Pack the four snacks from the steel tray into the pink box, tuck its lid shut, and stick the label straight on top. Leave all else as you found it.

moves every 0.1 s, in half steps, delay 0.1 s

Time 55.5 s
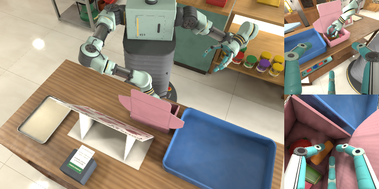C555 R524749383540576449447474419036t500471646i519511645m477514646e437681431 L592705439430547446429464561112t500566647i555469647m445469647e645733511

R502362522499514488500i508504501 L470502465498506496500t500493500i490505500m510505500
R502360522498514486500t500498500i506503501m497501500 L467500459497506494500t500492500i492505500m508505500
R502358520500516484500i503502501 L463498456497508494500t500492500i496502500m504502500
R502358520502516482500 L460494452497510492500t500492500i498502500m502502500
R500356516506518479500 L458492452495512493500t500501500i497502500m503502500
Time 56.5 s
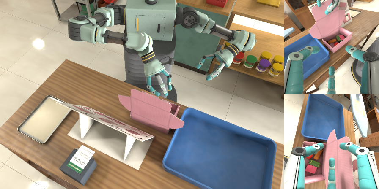C555 R524695388544570443426491433050t500467646i528516646m472517646e431652441 L579704422428553455435473571077t500550647i539477647m461477647e650716496

R491364493514526482500 L478488464495516489500
R493400495 L483492476497512490500
R496444498505510493500 L488494487497506494500
hold
hold
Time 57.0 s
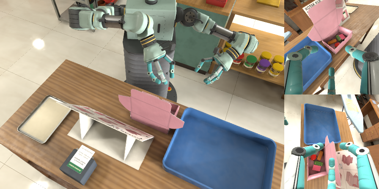C555 R523672387542570443417504445050t500467646i529516646m472517646e433641446 L575702415428557461441479578081t500549647i542476647m458476646e648710485

hold
hold
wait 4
B500503497
B501511488
L498498504 B503522475
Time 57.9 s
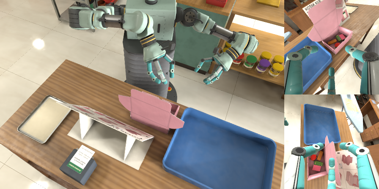C555 R523671387542570442416505445050t500467646i529516646m472517646e433641446 L574702415428557461442479578081t500549647i542476647m458476646e648710485

B506534461
B508545449
B509554440
B510559434
B511561431
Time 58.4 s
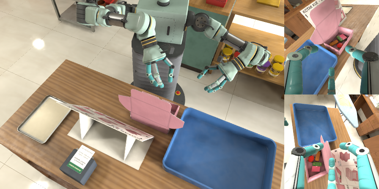C555 R520671381532570436409505459050t500467646i529516646m472517646e440641453 L576702401422557474455479587081t500549647i542476647m458476646e658710462

B511561430
B510558433
B509553439
B508546448
B506536459
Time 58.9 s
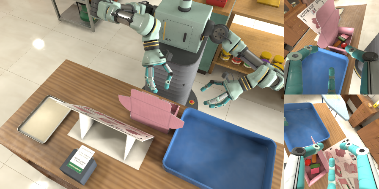C555 R515671375516570431402505481050t500467646i529516646m472517646e453641464 L574702382418557492476479595081t500549647i542476647m458476646e668710421

B504525472
B501512487
hold
hold
hold
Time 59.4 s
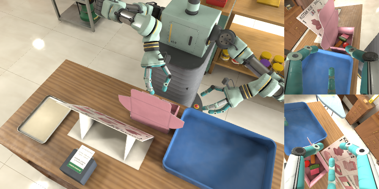C555 R513671374512570430401505488050t500467646i529516646m472517646e458641467 L572702376418557498483479596081t500549647i542476647m458476646e669710405

hold
hold
hold
hold
hold
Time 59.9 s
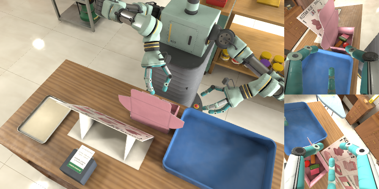C555 R514672373512570430401504488050t500467646i529516646m472517646e459641467 L572702376418557497482479596081t500549647i542476647m458476646e669710406

hold
hold
hold
R496506502499510490500t500502500i498499500m501498500 L466500484494508497500
R492514503498522480500t500504500i496498500m504497500 L432498465489516495500
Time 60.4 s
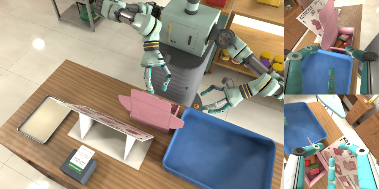C555 R513671374512570430401505488050t500467646i529516646m472517646e459641467 L572702376418557497482479596081t500549647i542476647m458476646e669710406

R488522503495532472500i496498500 L400494451485524490500
R486524502495534470500t500504500i496498500m504498500 L393490448484528486500
R488526503497534470500t500501500i498499499 L404486454484526484500
R491524505496534468500t500504499i494497498m505497498 L419486463486522485500
R493522505496536468500t500501500i499499500m501499500 L434486469490518487500
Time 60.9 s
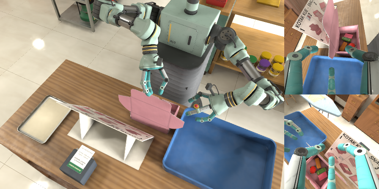C555 R511676373509567426403523509039t500472646i524513646m477513646e456645467 L554702366423564506498489599081t500549647i542476647m458476646e650708391

R493522505497534470500t500503499i496498499m504498499 L445488474493516489500
R492516503498524480500t500500501i500500501m500500501 L462490484
Rt500503500i496498499m504498499
Rt500499501i502501501m497502501
L498496502
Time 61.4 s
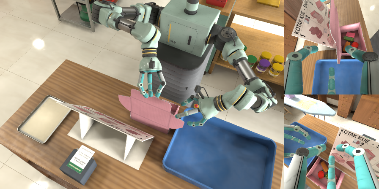C555 R509680373506564424411538525031t500475646i520511645m481511646e454648466 L545700362428569509506493600081t500549647i542476647m458476646e637702384

R500496504500500500500i503502501m497502501
hold
R498504502
R498516504
R501526508
R504528518
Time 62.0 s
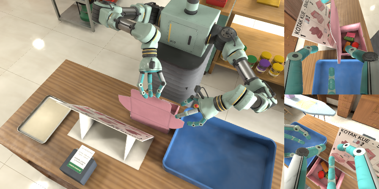C555 R509680373506564424411538525036t500474647i523513646m477513647e454649466 L545700362428569509506493600081t500549647i542476647m458476646e636702384

R512526533
R522526550
R527532563
R529546563m494502502
R527560557m489504503
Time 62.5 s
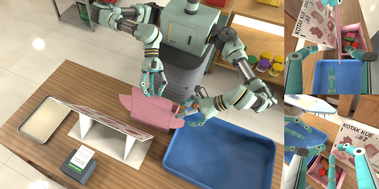C555 R512686380506564423411538525031t500474647i523513646m485510644e452650467 L545700362428569509506493600081t500549647i542476647m458476646e636702384

R523576546m485506505
R516584532m484507505
R510584521m487506504
R503582510
R496582498
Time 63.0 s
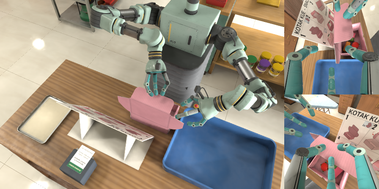C555 R516700388506564424411538525038t500474647i523513646m474514647e451655465 L545700362428569509506493600081t500549647i542476647m458476646e636702384

R495552494m498502501
R498502500m499502501
R500442504m500502501
R498398500m501501500
R481394494500494500500m502501500
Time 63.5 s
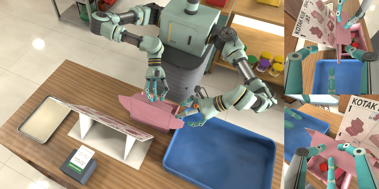C555 R516707388506564424411538525040t500474647i523513646m472515648e450660463 L545700362428569509506493600081t500549647i542476647m458476646e636702384

R454416489500484502500m503500499
R429452492501472506500m504498499
R411482500501462508500e434530572
R410502506499456510500
R419510513497454512500
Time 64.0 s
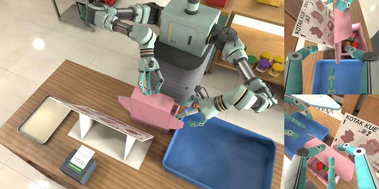C555 R508693386513565425408535514038t500473647i523513646m476514647e444656473 L545700362428569509506493600081t500549647i542476647m458476646e636702384

R429512514495454513500
R439512515496454515500
R445512514496454515500
R453512513494454515500
R459510513494454515500 L493498507
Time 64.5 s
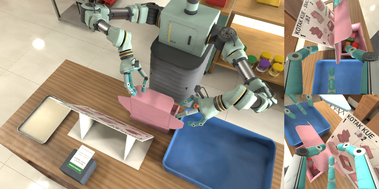C555 R493695389531566431405527483037t500473647i523513646m476514647e434664486 L545700362428569509506493600081t500549647i542476647m458476646e636702384

R465510510494454515500 L477498513
R469510510494454515500 L464498520
R473510509494454515500 L454498523
R475512507492454515500 L452498524e452510489
R477510507492454515500 L452496524e455512491
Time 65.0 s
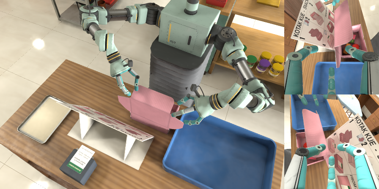C555 R486698390545567441413516453037t500473647i523513646m476514647e431670489 L540700364428569509506493600081t500549647i542476647m458476646e633702383

R482510504493462513500 L460496521e461508492
R490504503495476509500
hold
hold
hold
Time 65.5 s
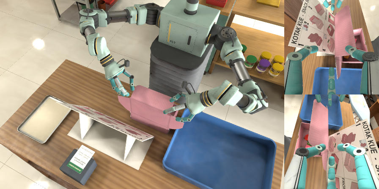C555 R483700391552568449426508434037t500473647i523513646m476514647e431673487 L533700367428569509506493600081t500549647i542476647m458476646e627703382

hold
L500498502
hold
hold
R502500502
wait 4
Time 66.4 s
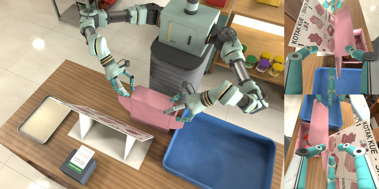C555 R483701391552568449426507433037t500473647i523513646m476514647e431673487 L533700367428569509506493600081t500549647i542476647m458476646e627703382

R500502500t500492500i508504500m494504499 L500502500
R500508498502500498500t500483500i515508500m486508499 L500508498502500500500
R499516494t500480500i518510500m482510500 L501518494504498502500
R499524492504502496500m487507500 L501526492
R499534494 L501534494504498502500
R500542498 L502540498
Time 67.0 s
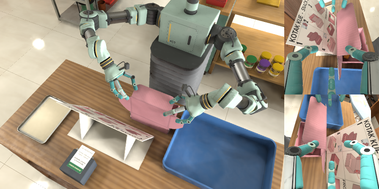C555 R483704390553568450426509434078t500453647i540523647m459523647e431674486 L533704366427568510505491599081t500549647i542476647m458476646e627705382

R500542502500502500500i501501500 L500542502502498498500
R503538506502506500500 L503538506502494496500
R503530508510516497500 L505530506509484493500
R501522510519526490500 L507520507519474492500
R501516512524532485500 L507514509527468491500
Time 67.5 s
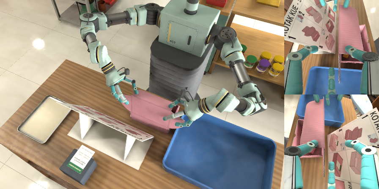C555 R483711390552569449422513438081t500451647i542524646m458524647e430678486 L534711366428569509500487599081t500549647i542476647m458476646e629709384

R503512512528536483500 L507512511531464490500t500499499
R506512513528536481500 L505512511533464490500
R508510513528536481500e502486500 L506510513533466490500
R510512513528534477500 L504512516535468492500e486518502
R511512511525532473500 L502512516536468496500
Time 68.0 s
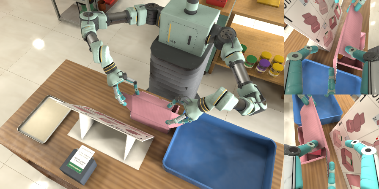C555 R483714392549572451414531460081t500451647i542524646m458524647e430677487 L535714367431572507477469592081t500548646i542476647m458475646e630711384

R513514511523530469500 L500514518538468500500m499501501
R517514510520530466500 L496512519539470504500t500500501
R521512508516528466500m498499500 L492512521537472508500
R525510505512524466500 L487510524533476510500t500500501
R528508501507518471500m497498500 L483510524526482513500m498502500
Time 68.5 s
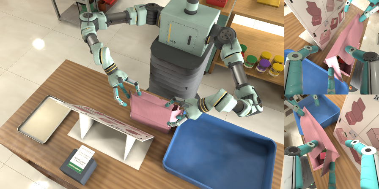C555 R486717394554568451418556488081t500451647i542524646m459525646e429679488 L535717371428569512458444572081t500549647i542476647m459475647e629717386

R530508501503508477500 L483508526517490512500m497502500
R529508505500494486500m497498501 L489508527505500511500
R526510513497480494500 L497508530495508509500m498502500
R524514519496468500500 L506508534485514508500
R527516525496460502500m499498500 L508512539481518508500m500503500
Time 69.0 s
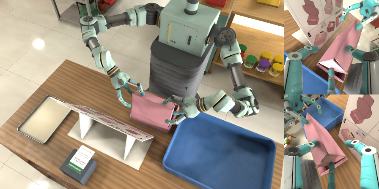C555 R491719395562563453426566488083t500451647i542524646m456525647e429685488 L532719376423562514460436566083t500549647i542476647m457474647e629724389

R529522527498454504500m500497500 L511518541477522507500m500504500
R529524529499452508500 L511522543475524507500t500499500
R529528529495456513500m501497500 L511526543474524505500t500499499m501505500
R528530531492462517500m502497500 L511528543472524505500m501505500
R526532531486470520500t500502500 L511532541472524503500m502505500
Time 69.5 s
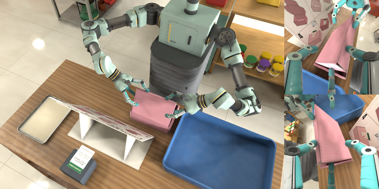C555 R497724401571565473430562465083t500450647i542524646m456525647e431688484 L535723383423561516474447581083t500549646i542476647m456474647e634728391

R526532531484476520500 L508534539472522501500
R523534528482482522500m502498499 L506536536474520499500
R519532524484484520500 L506534532476518499500e509516511
R514522517488490515500m502497499 L502524522482512500500m503504500
R507512509t500502500m502497500
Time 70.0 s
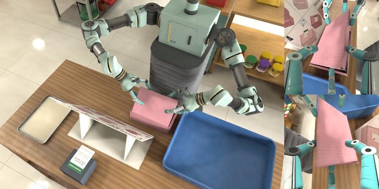C555 R501731407565572476429547448082t500451647i542524646m457525646e431688483 L537730390425564515487463592082t500549646i542476647m457476647e638730394

Lt500499501
hold
Rm503497500
Lm503505499
R499498506500502502500t500503500m503497501 L504496504t500498500
R491498511503504508500 L513490505498500502500
R486500518504508514500 L523484505496500502500
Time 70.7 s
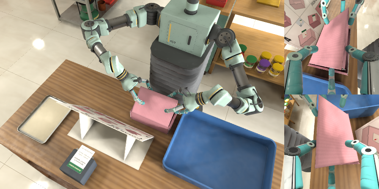C555 R502732407563574475428544446081t500451647i542524646m458524647e431688484 L537731391425564515489465593081t500549647i542476647m458476646e638731395

R484502520502510518500 L529480507494500503500
R484508520500510518500 L531478507494500503500t500501500m501501501
R488514519498508518500m498501499e495476513 L533480506494500503500m500498501
R492520519496506517500m498502499 L532480502494500503500m498497501
R498524518493504513500t500502499m498502500 L532482498m498497500
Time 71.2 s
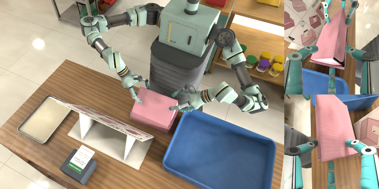C555 R498734411553580473420535451080t500452647i542524646m459522647e430684486 L543728392424563512489468594079t500548647i542476647m460478647e644729396

R502526516491502509500 L532484494
R504524516491500507500 L533486490
R506524517493500505500i497501500 L531488490
R508524517i496501500 L531488488
R508524517502500500500i494502501 L527490491
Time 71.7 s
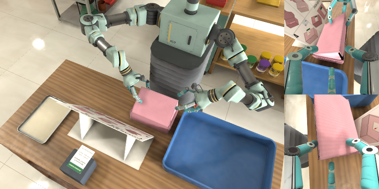C555 R499738413547582467418527450083t500452646i546523646m458524647e429683489 L549725390423563512489470595081t500548647i542476647m458476647e650726398

R508524515506500497500t500501501 L525490491
R506524513508500497500i493501501 L518492496
R505526511507500495500i493501500 L510494499
R503526510509500495500i492500500 L504496502
R503524508513500492500t500500499
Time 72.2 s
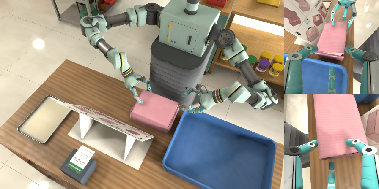C555 R500744416548582469418529450083t500452647i545526647m458524647e428686489 L553724389423563512489470595081t500548647i542476647m458476647e655724400

R501516506513500490500i491499500
R502510504t500499500i493499499
R499498506507500495500
R495482509
R489464511
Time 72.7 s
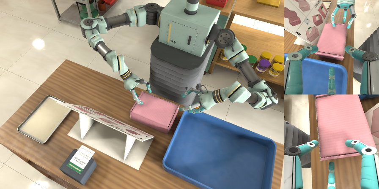C555 R500746416552581473420535452082t500452647i543524646m458524647e428688489 L553724389423563512489470595081t500548647i542476647m458476647e655724400

R485448510
R487452510i502500500
R493468507i505500501
R498484504
Ri503500500
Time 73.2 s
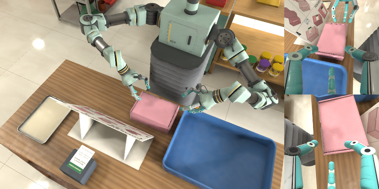C555 R498738418552581474420536453080t500451647i540524647m458524647e428684491 L553724389423563512489470595081t500548647i542476647m458476647e655724400

hold
hold
R474496505503512492500t500504500i496498500m504498500
R449496508506526483500t500512500i490494500m510494500
R425496511509538477500t500512500i490494500m511494500
R417496511509542475500t500512500i490494500m511494500
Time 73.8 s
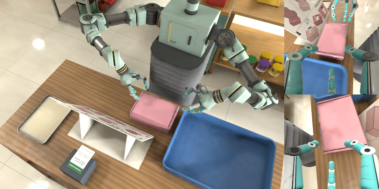C555 R495738418554580473419540457072t500456647i538522647m462522647e426685494 L554724388423563512489470595081t500548647i542476647m458476647e655724400

R415496512509542475500t500512500i489494500m511494500
R417496511511542475500t500512500i489494500m511494500e486516568
R417496511511542475500t500513500i489494500m511494500e489510564
R417494511511544475500t500513500i489494500m511493500
R415496512511544475500t500513500i489494500m511493500
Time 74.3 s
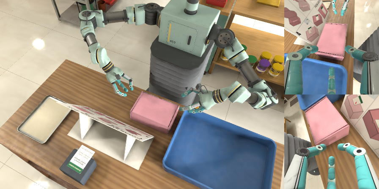C555 R479737419557573463418555482037t500475647i524514647m477513647e423689509 L553724389423563512489470595081t500548647i542476647m458476647e655724400

R415496514511544475500t500506500i490494500m507496500
R415496514511542475500t500505499i495497499m506497499
R415494514511542475500t500503499i497498498m504498498
R415494512511544475500t500506498i495497497m507496497
R415494514511544475500t500501499i498499499m503499499
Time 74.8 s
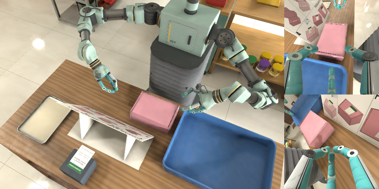C555 R460736421557566450431571514007t500489646i510506646m490506647e422692521 L553724389423563512489470595081t500548647i542476647m458476647e655724400

R417494513509544477500t500502499i496497498m504498498
R415496514509544477500t500498501i501500502m499501501
R415496514509544477500t500501500i499499500m502499499
R415496514509544475500t500503499i497499498m503498498
R413494514509544475500t500499501i501501501m499501501
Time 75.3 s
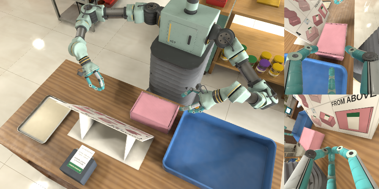C555 R442736423550561438452579538002t500491646i508504646m493504646e422693529 L553724389423563512489470595081t500548647i542476647m458476647e655724400

R413496514509544475500t500498501
R413496514509544475500
R413496514509544475500
R415494514509544475500
R415494514509542475500e501492506
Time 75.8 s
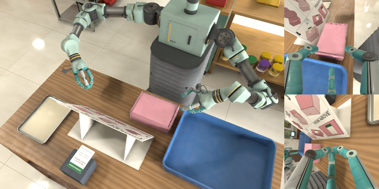C555 R424735425540557428481582554004t500490647i509505647m492505646e422694534 L553724389423563512489470595081t500548647i542476647m458476647e655724400

R415494514507542475500
R413494514507544475500
R413494512507544475500
R413494514507544475500
R415494512507544475500
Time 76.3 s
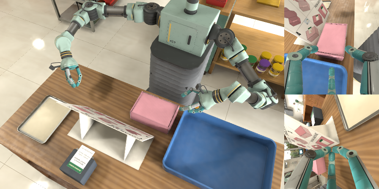C555 R405735427527555421514579560005t500490647i509505647m492505646e423693536 L553724389424563512489470595081t500548647i542476647m458476647e655724400

R415494514507544475500
R417494511505544475500
R417494513505542475500
R421494513505540475500
R431494512503536477500
